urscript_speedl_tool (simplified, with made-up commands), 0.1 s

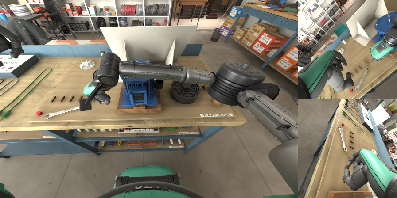R -199 346 256, 3 99 10, -96 0 29, 2, tips 17 35 106, 18 58 108, 6 45 63, -10 42 56, -22 42 51. L -337 135 220, 0 100 0, -15 0 -99, 11, tips 17 -28 107, 18 -66 108, 6 -43 74, -10 -40 66, -22 -39 59. Base. Head -2 43. Camera 411, 0 78 63, 100 -1 0

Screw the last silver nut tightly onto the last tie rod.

right: speedl(in_tool([-0.039, -0.019, -0.216, -0.07, 0.00, -0.66]), a=5)
right: rq_move(255)
right: set_thumb([0.000, 0.000, 0.000])
right: set_index([0.000, 0.000, 0.000])
right: set_middle([0.000, 0.000, 0.000])
right: set_ring([0.000, 0.000, 0.000])
right: set_little([0.000, 0.000, 0.000])
left: speedl(in_tool([0.000, 0.000, 0.000, 0.00, 0.00, 0.00]), a=5)
left: rq_move(225)
left: set_thumb([0.000, 0.000, 0.000])
left: set_index([0.000, 0.000, 0.000])
left: set_middle([0.000, 0.000, 0.000])
left: set_ring([0.000, 0.000, 0.000])
left: set_little([0.000, 0.000, 0.000])
set_base([0.000, 0.000, 0.00])
set_head([0.00, 0.00])
